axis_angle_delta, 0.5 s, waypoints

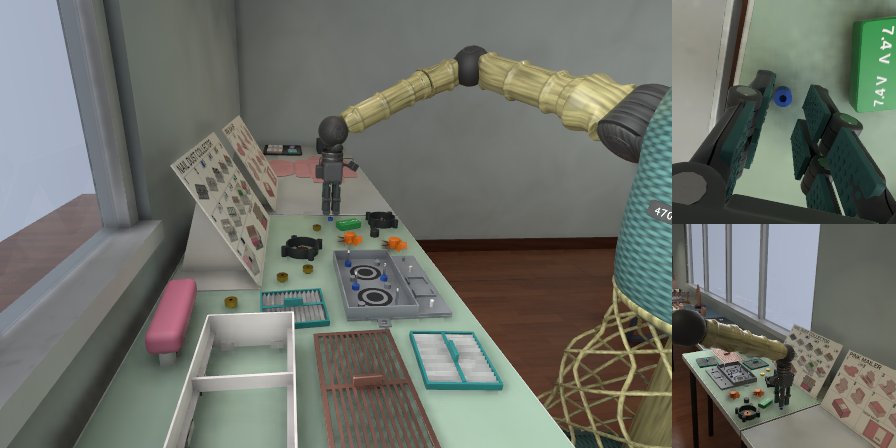R 676 -600 45, 0 0 -100, 0 100 0, 26. Base. Camera 797 507 426, -12 -92 -36, -99 11 4

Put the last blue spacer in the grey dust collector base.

position: -0.1 0.0 -2.6; rotation: -0.01 -0.98 -0.20 0.2
base: 0.0 0.0 0.0
